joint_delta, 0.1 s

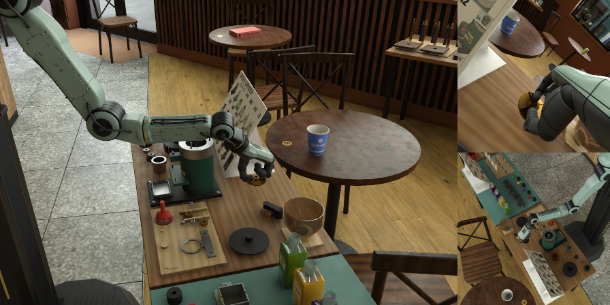R joints 8 21 72 15 -59 -26, 717 -21 878, 0 0 -100, 97 24 0, 9, tips 23 36 129, 24 74 131, 8 53 77, -13 50 69. Torso joints 777. Base. Camera 481 -1254 1680, 10 87 -49, 99 -12 -1

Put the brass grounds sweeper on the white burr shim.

R500458615469437558491t500505498i500493497m500500500r499501498 B500500500
